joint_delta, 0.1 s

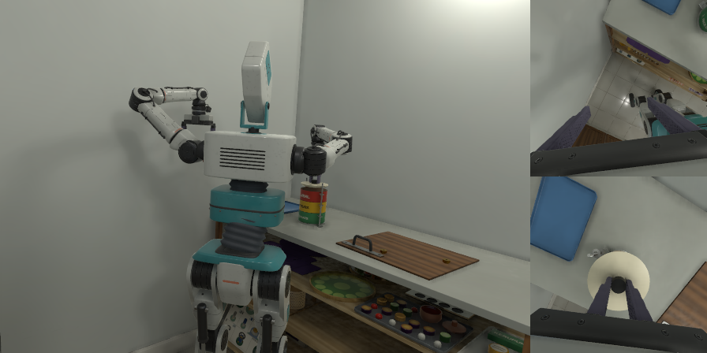R joints 101 20 -93 50 -82 98 46, 609 -197 223, 0 0 -100, -27 -96 0, 31. L joints -1 127 26 110 133 -96 32, 331 341 363, 0 0 -100, 0 -100 0, 128. Torso joints 398. Base. Camera -1365 -388 527, 96 22 -15, 23 -97 6

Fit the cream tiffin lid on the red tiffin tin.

R491505498509497490503490 B500500500
